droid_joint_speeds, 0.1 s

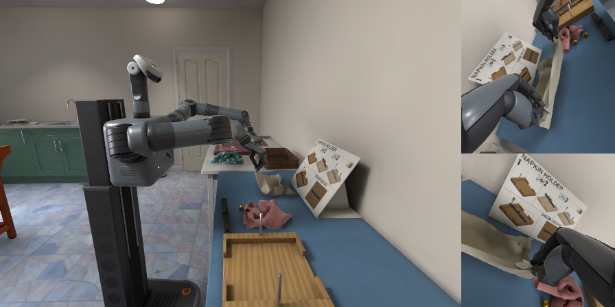R joints 100 10 -87 87 60 -87 111, 534 206 158, 5 1 -100, 98 -17 4, 0, tips 15 35 121, 23 45 123, 6 45 124, -13 48 121. L joints 61 107 -70 95 139 -55 -62, 516 477 157, 5 1 -100, -64 77 -2, 0, tips 18 -43 120, 24 -56 123, 6 -43 122, -13 -48 121. Torso joints 600. Base. Camera 460 -875 502, -6 97 -25, 100 6 0

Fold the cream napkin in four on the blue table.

[-0.23, -0.11, -0.12, 0.30, -0.07, -0.11, 0.35, 1.00, 0.000, 0.000, 0.000, 0.000, 0.000, 0.000, 0.000, 0.000, 0.000, 0.000, 0.000, 0.000, -0.25, 0.23, -0.24, 0.32, 0.21, 0.23, -0.27, 1.00, 0.000, 0.000, 0.000, 0.000, 0.000, 0.000, 0.000, 0.000, 0.000, 0.000, 0.000, 0.000, 0.012, 0.000, 0.000, 0.00]
